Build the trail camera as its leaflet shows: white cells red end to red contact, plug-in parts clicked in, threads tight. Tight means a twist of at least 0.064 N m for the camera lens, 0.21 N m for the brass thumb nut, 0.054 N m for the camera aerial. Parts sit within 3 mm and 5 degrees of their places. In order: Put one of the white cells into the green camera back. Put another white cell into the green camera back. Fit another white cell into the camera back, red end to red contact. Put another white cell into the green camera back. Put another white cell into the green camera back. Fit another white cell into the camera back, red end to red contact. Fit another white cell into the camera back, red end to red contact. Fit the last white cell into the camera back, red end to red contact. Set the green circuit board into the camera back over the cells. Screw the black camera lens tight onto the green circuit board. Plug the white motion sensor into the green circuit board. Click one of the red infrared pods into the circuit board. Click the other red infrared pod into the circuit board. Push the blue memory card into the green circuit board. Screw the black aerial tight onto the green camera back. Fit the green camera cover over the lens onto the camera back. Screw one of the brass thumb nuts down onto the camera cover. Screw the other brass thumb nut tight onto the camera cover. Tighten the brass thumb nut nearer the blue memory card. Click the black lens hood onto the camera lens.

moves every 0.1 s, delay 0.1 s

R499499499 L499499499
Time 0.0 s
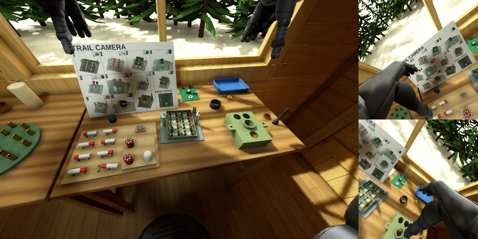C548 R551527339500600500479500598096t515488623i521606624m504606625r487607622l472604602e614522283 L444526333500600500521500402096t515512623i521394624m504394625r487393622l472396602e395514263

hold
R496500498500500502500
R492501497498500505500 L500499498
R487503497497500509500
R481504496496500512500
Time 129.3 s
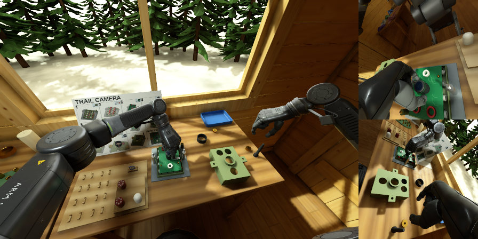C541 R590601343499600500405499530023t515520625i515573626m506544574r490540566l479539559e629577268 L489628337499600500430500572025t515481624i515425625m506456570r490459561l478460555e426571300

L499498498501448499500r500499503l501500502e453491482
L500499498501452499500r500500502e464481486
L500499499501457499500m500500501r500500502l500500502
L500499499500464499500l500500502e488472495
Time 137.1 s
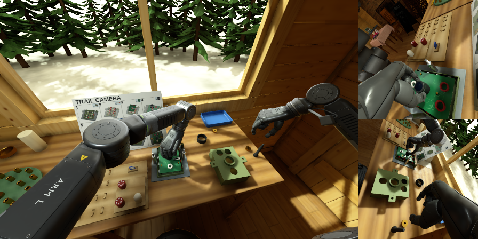C541 R590601343499600500405499530023t515520625i515573626m506544574r490540566l479539559e629577268 L489628337500600499558501581016t515474624i515431625m507455562r490457556l478458551e456566302

L499499500501458500500t500503500i500499500e487504500
L498500499501449500500t500503500i500498500
L498499499501445500500t500504500i500496500
L498499499500444500500m500500501r500500501l500500501e448507498
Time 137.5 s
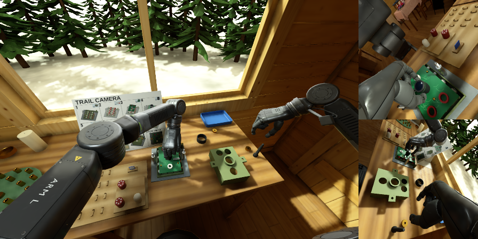C541 R590601343499600500405499530023t515520625i515573626m506544574r490540566l479539559e629577268 L489628337500600500506500600020t515477624i515429626m507455562r490457556l478458551e449568302

L499499499500443500500m500501505r500503503l501502503
L499498499500443500500m500502507r500502506l501502506e439504489
L499498499501444499500t500501500m500502508r500501504l500501503
L499499499501444499500m500500506r500500502l501502503e445498482
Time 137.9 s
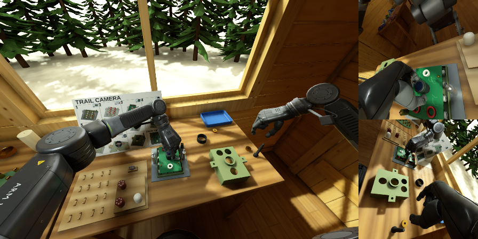C541 R590601343499600500405499530023t515520625i515573626m506544574r490540566l479539559e629577268 L489628337499600500430500571024t515480624i515426626m507456567r490460560l478460554e426571300

L499499498501448499500m500500504r500500502l501502503
L500498498501451499500l501501503e463480485
L500499498501457500500r500500502
L500499499500464500500r500500502e486471494
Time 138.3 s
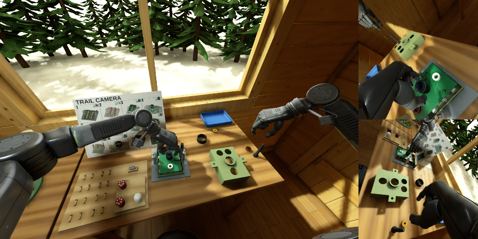C541 R590601343499600500405499530023t515520625i515573626m506544574r490540566l479539559e629578269 L489628337499600500400499502024t515481624i515425626m507457573r490460563l479462558e406567293

L500499499500468499500r500500502l500500501
L499499498500469499500r500500502e497476498
L499499497500469500500e497493498
L499499498500468500500e496514498
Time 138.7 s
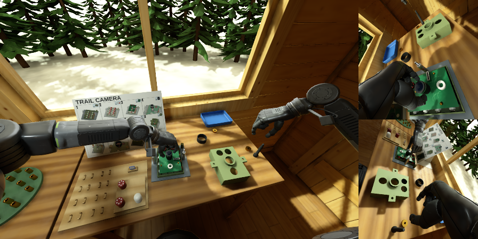C541 R590601343499600500405499530023t515520625i515573626m506544574r490540566l479539559e629578269 L489628337500600500411500454024t515481624i515425626m507457574r490460565l478461559e402556292

L500499500500467500500e499529499
L499499501500464500500
L499498501501457500500
L500499500501450500500
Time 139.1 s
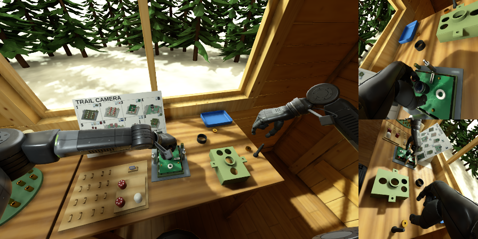C541 R590601343499600500405499530023t515520625i515573626m506544574r490540566l479539559e629578269 L489628337500600499443499418024t515481624i515425626m507457574r490460566l478461560e402564291

L501499500501447500500
L500499499500444500500e545513518
L499499499500443501500
L499500499500443501500e552509514
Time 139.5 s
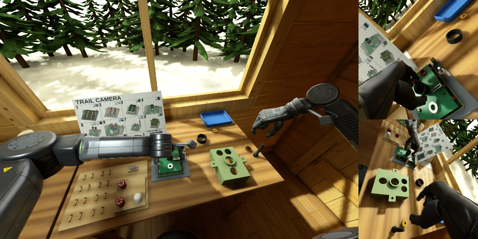C541 R590601344499600500405499530023t515520625i515573626m506544574r490540566l479539559e629578269 L489628337501600500515500401024t515481624i515425626m507457574r490460566l478461560e415571297

L500500498499443501500e552497512
L499499499499443501500e550493510
L499499499500443501500e546491507
L499500499500444501500e542484504
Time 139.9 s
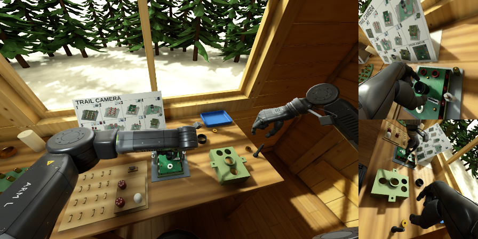C541 R590601344499600500405499530023t515520625i515573626m506544574r490540566l479539559e629578269 L489628337501600500578500437024t515481624i515425626m507457574r490460566l478461560e435572302

L499498499500443500500e540479503
L499498499500448500500e532484500
L500498499500469500500
L499498499500490500500
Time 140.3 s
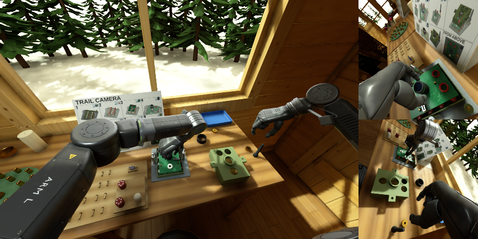C541 R590601343499600500405499530023t515520625i515573626m506544574r490540566l479539559e629578269 L489628337500600500597500523024t515481624i515425626m507457574r490460566l478461560e450565303

hold
L499499499
Lt500497500i500504500
Lt500495500i500506500
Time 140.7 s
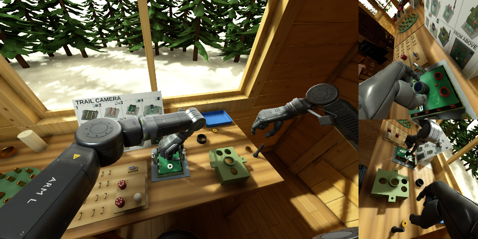C541 R590601343499600500405499530023t515520625i515573626m506544574r490540566l479539559e629578269 L489628337500600500595500532024t515481624i515425626m507457574r490460566l478461560e451565303

Li500506500
Lt500496500i500506500
Lt500497500i500501499
Lt500497500i500501499
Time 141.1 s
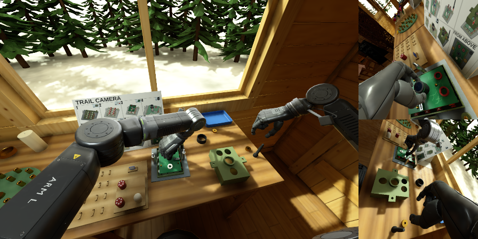C541 R590601343499600500405499530023t515520625i515573626m506544574r490540566l479539559e629578269 L489628337499600500595501532017t515476624i515431626m507457574r490460566l478461560e451565302

Lt500498500i501506499
Lt500494498i501511498m500500498r500500498l501499498
L499499499500504500500t501490498i502515497m500500497r500500497
L499500499500516500500m500500497r500500497l501500497
L499499499500530499500t501490498i502512497m500500497r500500497l501500497e486501501
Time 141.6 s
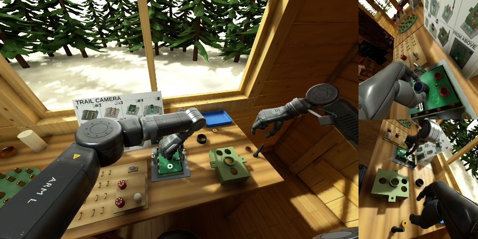C541 R590601343499600500405499530023t515520625i515573626m506544574r490540566l479539559e629578269 L489628337499600500595501530015t515474624i515432625m507457572r490460564l479460558e451565303

L499499499500543499500m500500497r500500497e477504501
L500500499500552500500m500500497r500500497l500500498e469506499
L500500499501555500500i501512497m500500497r500500497l500500498e465506498
L500499499500555500500
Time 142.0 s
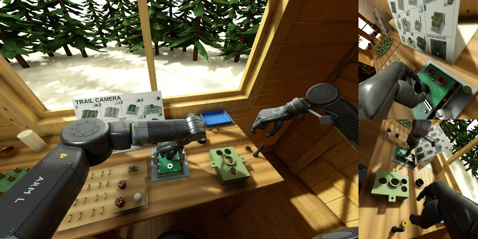C541 R590601343499600500405499530023t515520625i515573626m506544574r490540566l479539559e629578269 L489628337500600500596500471015t516475624i516433625m507457568r490460561l479461555e441566303

L499499499500556500500m500500497r500499497l500499498
L499500499500557500500
L499500499500556500500
L499500499500556500500m500499498r500499499l500499499e455488485
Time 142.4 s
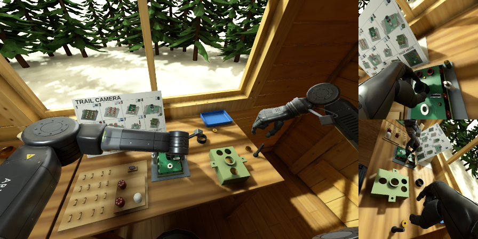C541 R590601343499600500405499530023t515520625i515573626m506544574r490540566l479539559e629577269 L489628337500600500544500410015t516475624i515433625m507457564r490459557l479460552e424562301

L499500499499556500500
L499500499499554499500e466486484
L499500499500548499500t499489497m500499500r500499499l500499499
L499500499500541499500
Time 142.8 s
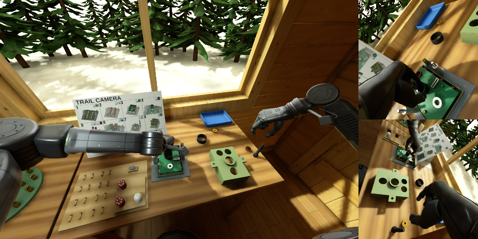C541 R590601344499600500405499530023t515520625i515573626m506544574r490540566l479539559e629578269 L490628337499600500464499407015t516475624i515433625m507456563r490458557l478459551e407557294

L499500500499536499500
L498500500499533500500
L498499501500530500500
L499499501501529500500
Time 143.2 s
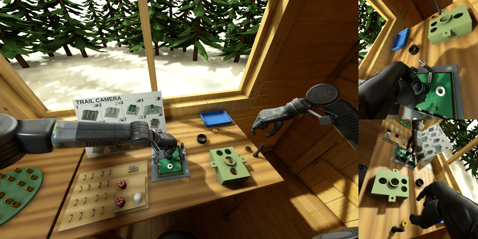C541 R590601344499600500405499530023t515520625i515573626m506544574r490540566l479539559e629578269 L489629337499600499421499439015t515475624i515433625m507455563r490458556l478458551e403552292

L499499500501529499500e498533500
L499500500500534500500e502549500
L499500500500540500500e513553503
L499499500500545500500
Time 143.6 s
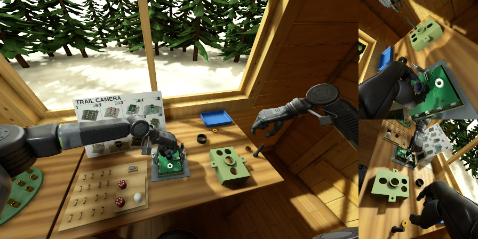C541 R590601344499600500405499530023t515520625i515573626m506544574r490540566l479539559e629578269 L489628337499600500402499479016t516475624i515433625m507455563r490458556l478458551e403564292

L499500500500550500500
L499500500500555500500
L499500500500558500500
L500499500500558501500
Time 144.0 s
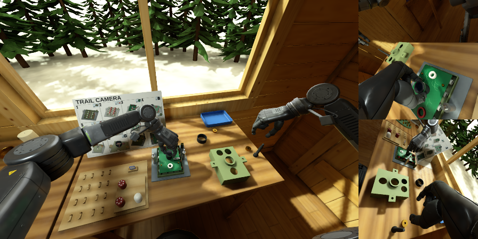C541 R590601344499600500405499530023t515520625i515573626m506544574r490540566l479539559e629578269 L489628337500600500413500549016t516475624i515433625m507455563r490458556l478458551e417574297

L500499500500557501500e566489513
L500499499500551501500
L500499499500538501500
L499499499501526501500
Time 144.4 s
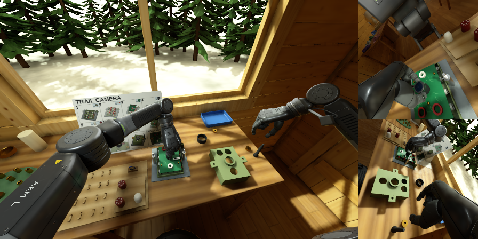C541 R590601343499600500405499530023t515520625i515573626m506544574r490540566l479539559e629577269 L489628337501600499474501597015t517475624i515433625m507455563r490458556l478458551e441571302

L499499499501520501500
L500499499501519502500
L500499499501520502500
L500499499501519501500t497489497
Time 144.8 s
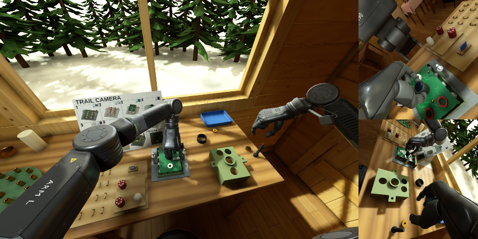C541 R590601343499600500405499530023t515520625i515573626m506544574r490540566l479539559e629577269 L489628337501600500507500600015t516475624i515433625m507455563r490458556l478458551e449570302

L500499500500519501500e515493498
L500499499500519501500
L500499499501519501500
L500499499501519501500e508492499
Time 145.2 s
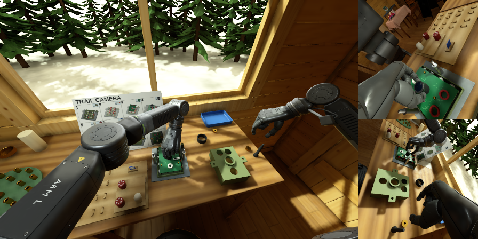C541 R590601343499600500405499530023t515520625i515573626m506544574r490540566l479539559e629577269 L489628337501600499534501594015t516474624i515433625m507455563r490458556l478458551e454568302

L500499499501519501500
L501499499501516501500
L500499499501509500500
hold
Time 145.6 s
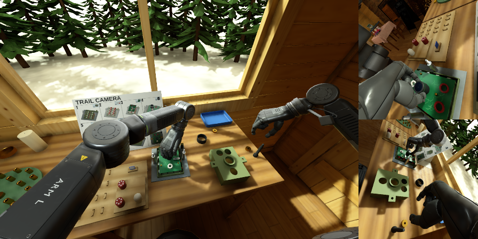C541 R590601343499600500405499530023t515520625i515573626m506544574r490540566l479539559e629578269 L489629337500600499557500582015t515474624i515433625m507455563r490458556l478458551e456566302

hold
Lt499491498i502510498
L501499499501497501500t500496499i501504499
L500499499501487501500t500501500i499500500
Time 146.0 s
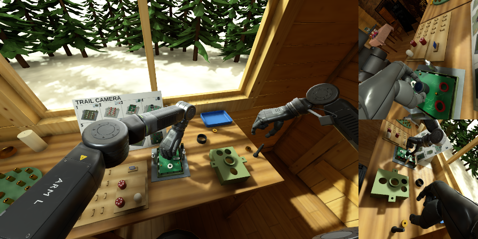C541 R590601343499600500405499530023t515520625i515573626m506544574r490540566l479539559e629578269 L489629337501600499559500581015t515474624i515433625m507455563r490458556l478458551e455566302

L500499499501474501500i500499500
L500499499500460500500t500502500i500499500
L499499499500451500500t499503500i500498500e477506501
L498499499500447501500t500505500i500496500m500500501
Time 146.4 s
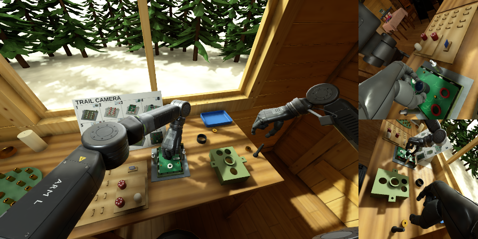C541 R590601343499600500405499530023t515520625i515573626m506544574r490540566l479539559e629578269 L489629337500600500527500596018t516476624i515430626m507455563r490458556l478458551e453568302

L498499499500446500500i500495500m500501505r500502503l500501501
L498499499500446500500m500502507r500502506l501502505e444506495
L498498499501446500500t500501501m499501507l500502504
L499498498501446500500m499500506l501502505
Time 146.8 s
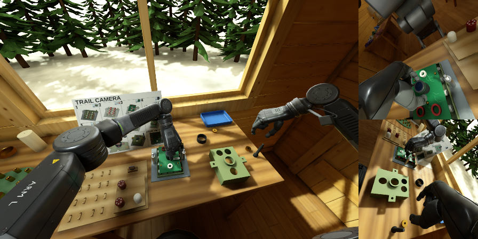C541 R590601343499600500405499530023t515520625i515573626m506544574r490540566l479539559e629577268 L489629337500600500451500587024t515480624i515425626m507456568r490459559l478459552e434571301

L500499498501446500500r500500502l501501504e445500483
L499499498500447499500r500500502l501500504
L499499499501449499500m500500501r500500502l500500502e459486483
L499499498501455499500i500501500r500500502l500500501e471476488
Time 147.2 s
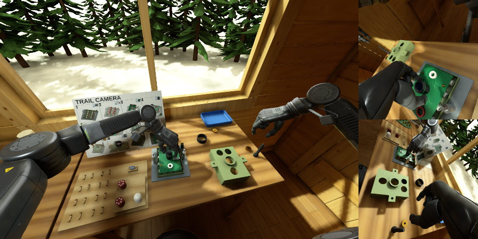C541 R590601343499600500405499530023t515520625i515573626m506544574r490540566l479539559e629577268 L489628337499600499404499527025t515481625i515425626m506456573r490460563l479461558e411571295

L500498498501462500500r500500502
L500499498500465500500
L500499499500467499500
L499499498500469499500e498489499
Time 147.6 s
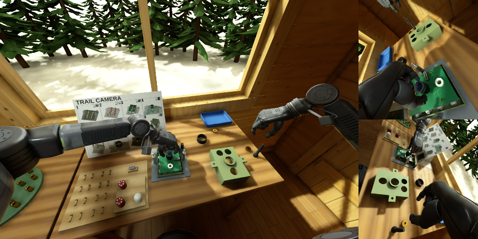C541 R590601344499600500405499530023t515520625i515573626m506544574r490540566l479539559e629578269 L489629338499600500405499468025t515481625i515425626m506457574r490460565l479461559e402561292

L499500498500469500500e497510498
L499500499500472500500e497523498
L499498501501483499500
hold
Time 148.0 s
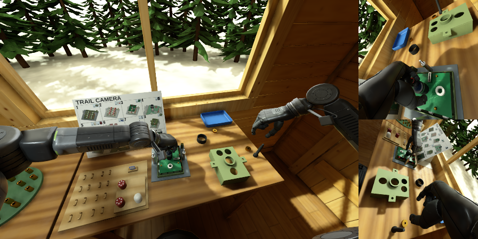C541 R590601344499600500405499530023t515520625i515573626m506544574r490540566l479539559e629578269 L489629337500600500428500431025t515481625i515425626m506457574r490460566l479461559e401562291

L499498500500499500500
hold
hold
L500499499500501500500t500495500i500505500
Lt500494500i500506500
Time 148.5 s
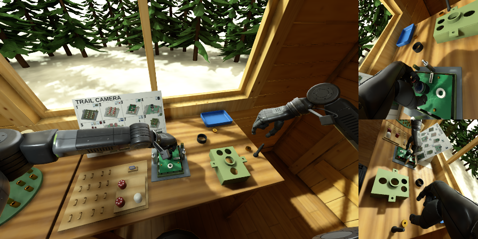C541 R590601343499600500405499530023t515520625i515573626m506544574r490540566l479539559e629577269 L489628337500600500432500427025t515481625i515425626m506457574r490460566l479461559e401563290

Li500506500
Lt500495500i500506500
Lt500500499i500506500
L499499499500503500500t500497499i500504499
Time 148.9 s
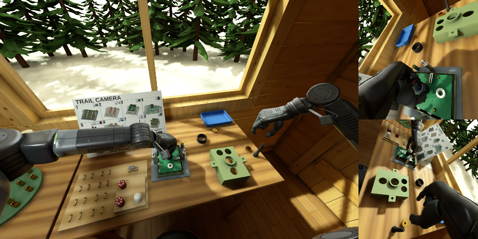C541 R590601343499600500405499530023t515520625i515573626m506544574r490540566l479539559e629577269 L490628337500600500431500428017t515476625i515431626m506457574r490460566l479461559e401563291

L499500499500514500500t500490498i501509497m500500499r500500499l500500499
L498500499500526500500t501483496i502514496m500500497r500500497l501500497
L498499500500532500500t501482496i502515496
L499499500500533500500m500500497r500500497l501500497
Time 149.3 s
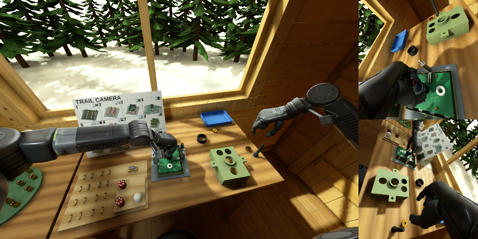C541 R590601343499600500405499530023t515520625i515573626m506544574r490540566l479539559e629577269 L489628337500600500418500443015t516475624i515433625m506456572r490460564l479461558e400562291

L500499500501535500500m500500497r500500497e508526502
L500499500501540500500i502516495m500500497l500500498e517541504
L499499500500545500500m500500497r500500497l500500498
L499499500499549500500
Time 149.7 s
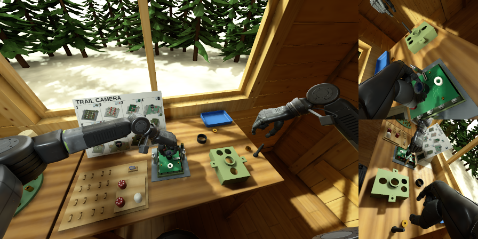C541 R590601344499600500405499530023t515520625i515573626m506544574r490540566l479539559e629578269 L490628337499600500400499491014t517474625i515433625m506456568r491460561l479461555e404572292

L499499500500553500500t499484495m500500497r500499497l500499498
L500499500500550499500
L500499500500542500500m500500497r499499498e545492515
L500499499500537501500t498484496m500499498r499499499l500499499
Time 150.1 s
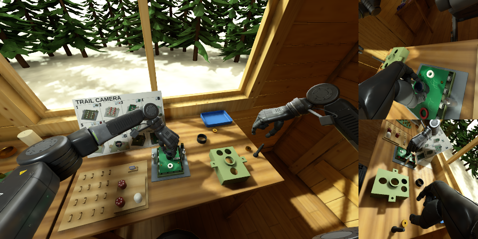C541 R590601343499600500405499530023t515520625i515573626m506544574r490540566l479539559e629578269 L489629337500600500419500559014t517474624i515433625m506456565r491459557l479460552e421576298

L500499500500534501500e540489509
L500499500500534501500
L500498500500534501500r500498499l500499499
L500498499500529500500
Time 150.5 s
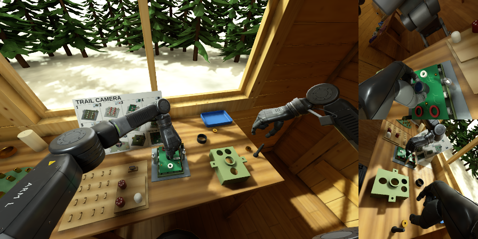C541 R590601343499600500405499530023t515520625i515573626m506544574r490540566l479539559e629578269 L489629337500600500459500591015t517474624i515433625m506455563r490458557l478459552e437572302

L500499499500520500500
L500499499501514501500
L500499499501512501500
L500499499500511501500
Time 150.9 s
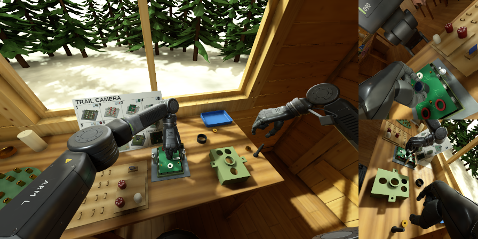C541 R590601343499600500405499530023t515520625i515573626m506544574r490540566l479539559e629577269 L489628337501600500490500600014t517474624i515433625m506455563r490457556l478458551e446571302

L500499499500511501500
L500499499500517501500t496485496
L500499499501525500500e518493500
L499499499500494500500
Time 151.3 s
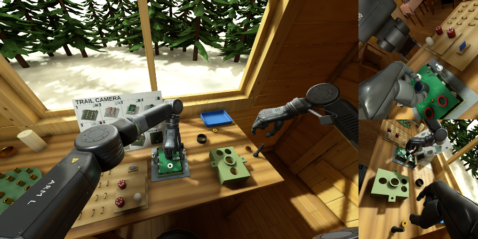C541 R590601343499600500405499530023t515520625i515573626m506544574r490540566l479539559e629577269 L489628337500600499509501600014t518473624i515433625m506455563r490457556l478458551e451570302

hold
hold
hold
hold
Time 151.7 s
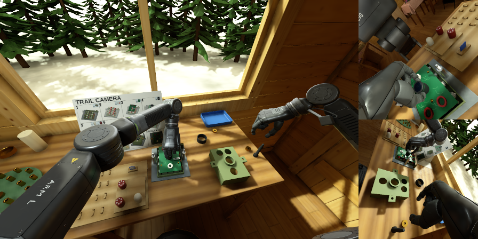C541 R590601343499600500405499530023t515520625i515573626m506544574r490540566l479539559e629578269 L489628337501600499504501600014t514473624i515433625m506455563r490457556l478458551e449570302

L501499498501505501500
L502499498502510501500
L502499498501512501500
L502499498500511500500
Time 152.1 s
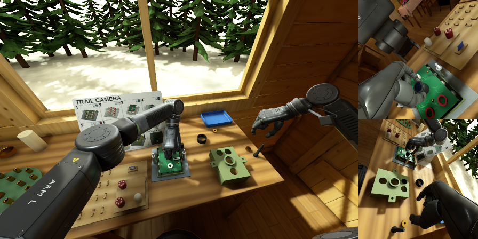C541 R590601343499600500405499530023t515520625i515573626m506544574r490540566l479539559e629578268 L489628337500600500510500599014t516474624i515433625m506455563r490457556l478458551e450570302

L499499499500498500500
hold
hold
hold
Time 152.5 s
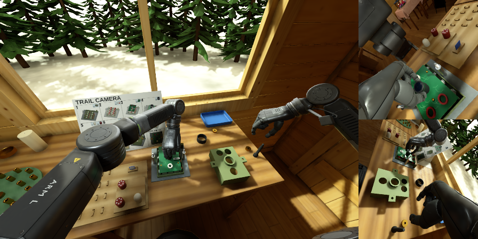C541 R590601343499600500405499530023t515520625i515573626m506544574r490540566l479539559e629578269 L489628337500600500513500599014t516474624i515433625m506455563r490457556l478458551e451570302

hold
L500499499501499500500t497490497i502512497
L500498499t499497499i501504499
L500493499t500501500i500499500
L499486498t500501500i500499500
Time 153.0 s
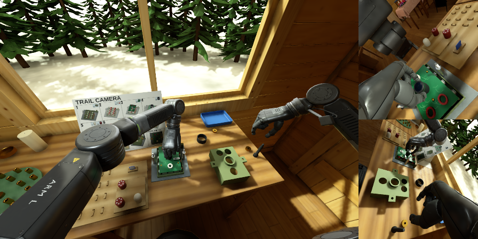C541 R590601343499600500405499530023t515520625i515573626m506544574r490540566l479539559e629578269 L489628337500600500512500599015t516474624i515432625m506455563r490457556l478458551e450570302

L496477494500499500500t500502500i500498500
L491472488500497500500t500502500i500498500e476486502
L483478475500495500500t500505500i500495500m500501504r500502503l500501503e456483500
L475489463500492500500t499505500m500500506r500501503e444481497
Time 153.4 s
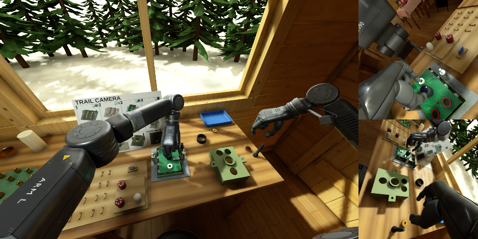C541 R590601343499600500405499530023t515520625i515573626m506544574r490540566l479539559e629578268 L488620335500600501510499599019t516476624i515430626m506455563r490457556l478458551e444566303

L470500453499489500500m500500506r500502506l501502506e437487490
L468505449499488500500m500500506r500501504l500501503e438496484
L467510447499487500500m500501505l500500503e439504478
L467511448499487500500r500500502l500500502e442506473
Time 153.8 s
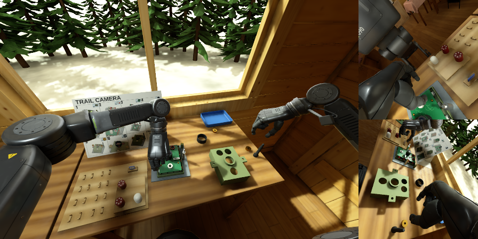C541 R590601343499600500405499530023t515520625i515573626m506544574r490540566l479539559e629577268 L477619317500600501496499600025t516481624i515426626m506456570r490459562l478460556e418560299

L470513452499488500500m500500502r500500502e451508473
L474515459499491500500r500500502e459514473
L482518471499494500500r500500502l501500501
L490519485499496500500
